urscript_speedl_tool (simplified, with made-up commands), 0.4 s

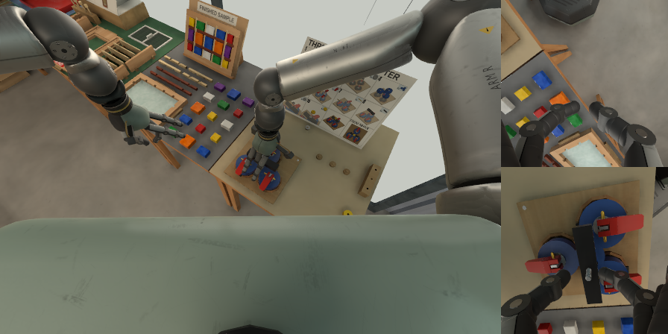R 57 598 327, 4 100 5, -62 6 -78, 34, tips 0 -26 144, 23 98 133, 0 25 147, -23 95 136. L -313 500 326, 0 100 0, -95 0 -31, 10, tips 0 15 145, 23 -102 129, 0 -13 146, -23 -102 129. Base. Camera 721, 0 91 42, 100 0 0

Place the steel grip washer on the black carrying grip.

right: speedl(in_tool([0.042, -0.171, -0.030, -0.06, 0.04, 0.83]), a=5)
right: rq_move(185)
right: set_thumb([0.000, 0.000, 0.000])
right: set_index([0.000, 0.006, -0.005])
right: set_middle([0.000, 0.000, 0.000])
right: set_ring([0.000, 0.000, 0.000])
left: speedl(in_tool([0.001, -0.001, 0.000, 0.00, 0.00, 0.00]), a=5)
left: rq_move(234)
left: set_thumb([0.000, 0.000, 0.000])
left: set_index([0.000, 0.000, 0.000])
left: set_middle([0.000, 0.000, 0.000])
left: set_ring([0.000, 0.000, 0.000])
set_base([0.000, 0.000, 0.000])
